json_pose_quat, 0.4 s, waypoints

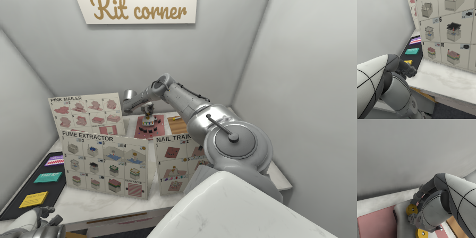R 745 -513 65, -1 0 -100, -10 -99 0, 15, tips 16 35 134, 26 69 135, 7 63 133, -11 46 60. L 467 134 133, 0 0 -100, -100 0 0, 104, tips 9 10 133, 25 -112 135, 6 -113 135, -11 -113 131. Base. Head -53 41. Camera 104 -68 660, 45 -60 -66, -80 -61 0
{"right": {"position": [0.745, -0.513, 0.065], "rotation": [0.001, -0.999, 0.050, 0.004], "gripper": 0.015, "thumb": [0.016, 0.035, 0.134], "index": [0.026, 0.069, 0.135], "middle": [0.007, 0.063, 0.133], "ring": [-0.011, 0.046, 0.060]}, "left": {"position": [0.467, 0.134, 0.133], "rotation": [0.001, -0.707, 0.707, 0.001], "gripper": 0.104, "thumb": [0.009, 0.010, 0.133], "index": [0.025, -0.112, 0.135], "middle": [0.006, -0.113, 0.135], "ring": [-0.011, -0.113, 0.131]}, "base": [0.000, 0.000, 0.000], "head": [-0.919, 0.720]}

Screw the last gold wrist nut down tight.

{"right": {"position": [0.748, -0.513, 0.066], "rotation": [-0.002, -0.997, 0.081, 0.002], "gripper": 0.000, "thumb": [0.019, 0.071, 0.117], "index": [0.023, 0.048, 0.127], "middle": [0.007, 0.054, 0.129]}, "left": {"position": [0.469, 0.135, 0.132], "rotation": [0.000, -0.707, 0.707, 0.002]}, "head": [-0.917, 0.721]}
